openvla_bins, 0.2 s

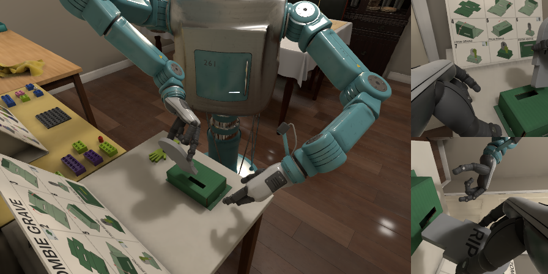R -70 37 638, -29 96 -7, 77 19 -61, 48, tips 16 4 126, 15 89 128, 6 45 63. L 77 133 618, -51 32 80, 63 -49 60, 44, tips 15 -6 124, 15 -87 125, 6 -44 74. Base. Camera 1337, -1 -78 -62

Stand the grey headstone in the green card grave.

139 131 126 121 115 152 85 128 128 128 128 128 128 128 128 128 128 128 128 128 128 128 118 128 128 128 128 128 128 128 128 128 128 128 128
